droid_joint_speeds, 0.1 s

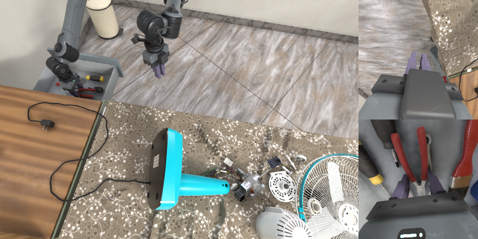R joints 4 -9 14 62 21 -62 57, 392 -273 608, 0 0 -100, 100 1 0, 48. L joints -5 -8 3 115 -52 -109 103, 388 201 882, 11 14 -98, 84 -54 2, 14. Torso joints 494. Base. Camera 852 313 1476, -41 0 -91, -15 99 7

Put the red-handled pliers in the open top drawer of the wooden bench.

[0.03, 0.00, 0.00, -0.12, -0.01, 0.09, 0.02, 0.29, -0.02, 0.00, 0.01, 0.02, 0.00, 0.00, -0.01, 0.85, -0.001, 0.000, 0.000, 0.00]
